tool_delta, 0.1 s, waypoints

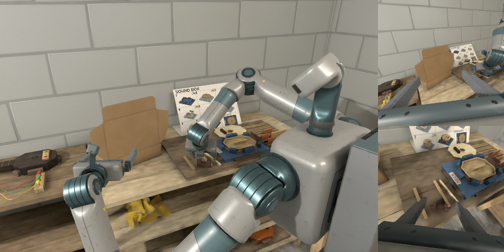R 61 659 1097, 13 76 63, 98 0 -20, 89. L -259 449 776, 1 17 98, 100 -3 -1, 128. Base. Camera 737, -1 41 91, 100 2 0

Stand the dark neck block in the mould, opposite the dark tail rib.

R490500512501500499500 L500500500 B500501500
